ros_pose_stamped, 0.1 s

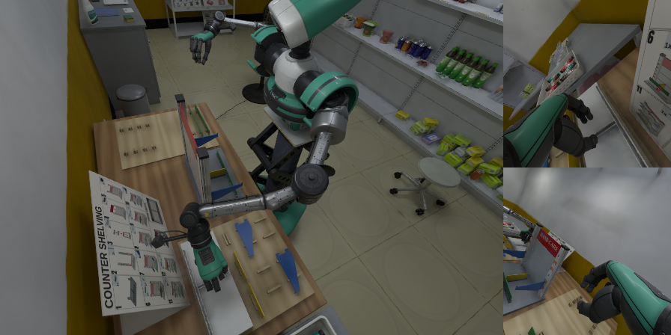R 301 -355 1094, 34 40 -85, 75 43 50, 22, tips 15 28 124, 24 66 125, 6 65 125, -10 41 66, -21 39 60. L 564 456 832, -8 7 -99, 1 -100 -7, 28, tips 15 -26 124, 24 -68 126, 7 -69 126, -10 -40 66, -21 -39 60. Base. Camera 606 669 1582, -36 -56 -75, -89 45 9
right_pose: {position: {x: 0.3006, y: -0.3550, z: 1.0937}, orientation: {x: 0.463, y: 0.844, z: 0.268, w: 0.053}}
right_gripper: {position: 0.0222}
right_thumb: {thumb_x: 0.0149, thumb_y: 0.0284, thumb_z: 0.1245}
right_index: {index_x: 0.0241, index_y: 0.0657, index_z: 0.1254}
right_middle: {middle_x: 0.0062, middle_y: 0.0655, middle_z: 0.1253}
right_ring: {ring_x: -0.0098, ring_y: 0.0405, ring_z: 0.0661}
right_little: {little_x: -0.0211, little_y: 0.0389, little_z: 0.0598}
left_pose: {position: {x: 0.5636, y: 0.4564, z: 0.8322}, orientation: {x: -0.999, y: -0.007, z: 0.040, w: 0.033}}
left_gripper: {position: 0.0276}
left_thumb: {thumb_x: 0.0151, thumb_y: -0.0257, thumb_z: 0.1245}
left_index: {index_x: 0.0238, index_y: -0.0679, index_z: 0.1257}
left_middle: {middle_x: 0.0068, middle_y: -0.0686, middle_z: 0.1258}
left_ring: {ring_x: -0.0100, ring_y: -0.0402, ring_z: 0.0661}
left_little: {little_x: -0.0215, little_y: -0.0393, little_z: 0.0599}
base: {forward: 0.0000, left: 0.0000, turn_left: 0.000}

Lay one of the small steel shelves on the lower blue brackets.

right_pose: {position: {x: 0.3006, y: -0.3551, z: 1.0935}, orientation: {x: 0.463, y: 0.844, z: 0.268, w: 0.053}}
right_thumb: {thumb_x: 0.0150, thumb_y: 0.0286, thumb_z: 0.1245}
right_ring: {ring_x: -0.0098, ring_y: 0.0406, ring_z: 0.0662}
right_little: {little_x: -0.0209, little_y: 0.0388, little_z: 0.0598}
left_pose: {position: {x: 0.5625, y: 0.4561, z: 0.8274}, orientation: {x: -0.999, y: -0.007, z: 0.040, w: 0.034}}
left_thumb: {thumb_x: 0.0153, thumb_y: -0.0252, thumb_z: 0.1245}
left_index: {index_x: 0.0237, index_y: -0.0680, index_z: 0.1258}
left_middle: {middle_x: 0.0068, middle_y: -0.0688, middle_z: 0.1258}
left_ring: {ring_x: -0.0100, ring_y: -0.0403, ring_z: 0.0653}
left_little: {little_x: -0.0213, little_y: -0.0395, little_z: 0.0595}
